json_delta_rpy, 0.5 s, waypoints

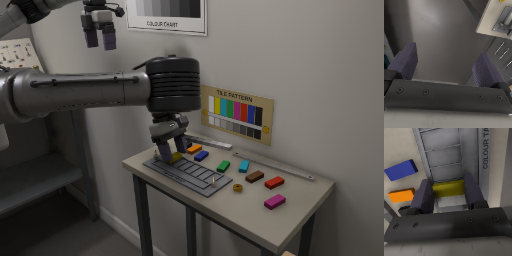R 460 -322 37, 0 -35 -94, -100 0 0, 51. L 449 -12 331, 0 0 -100, 0 -100 0, 94. Base. Camera -92 -922 464, 67 63 -39, 68 -73 -3

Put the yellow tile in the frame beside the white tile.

{"right": {"position": {"x": 0.0, "y": 0.1, "z": -7.0}, "grip": 0.64}, "left": {"position": {"x": 0.0, "y": 0.1, "z": 0.0}}}
